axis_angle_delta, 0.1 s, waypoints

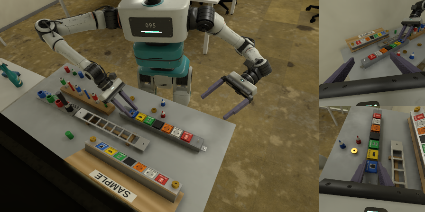R 436 -63 57, 20 61 -77, 95 -32 -1, 40. L 423 320 148, 64 -70 -32, -74 -67 -1, 128. Base. Camera 949 248 771, -61 -20 -77, -20 97 -9

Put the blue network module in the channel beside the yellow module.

right position: 0.0 0.0 0.0; rotation: -0.97 0.01 -0.23 0.2; gripper: 4.9
base: 0.0 0.0 0.0
